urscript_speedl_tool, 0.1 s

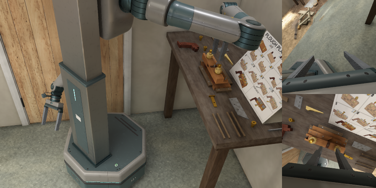R 440 881 1289, 0 100 0, 37 0 -93, 57. L -543 1454 1263, -18 77 -61, -79 26 56, 128. Base. Camera 1845, 2 67 74, 100 -3 0

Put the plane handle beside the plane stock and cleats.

speedl(in_tool([0.052, -0.155, 0.004, 0.00, -0.01, -0.68]), a=5) # right
rq_move(142) # right
speedl(in_tool([0.000, 0.000, 0.000, 0.00, 0.00, 0.00]), a=5) # left
rq_move(0) # left
set_base([0.000, 0.000, 0.00])
